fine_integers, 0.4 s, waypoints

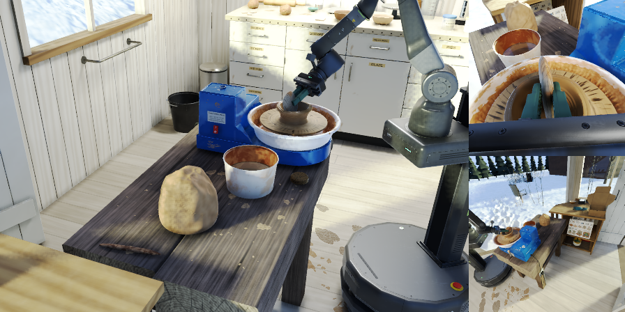R 554 -128 200, 80 38 -47, 42 -91 -1, 14. Base. Camera 1151 1326 801, -23 -85 -47, -97 25 1
55396,-12795,20044,-24539,-5365,-14713,1419,0,0,0

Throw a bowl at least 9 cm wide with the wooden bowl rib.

55793,-12820,19847,-24617,-5456,-14847,0,5,27,0
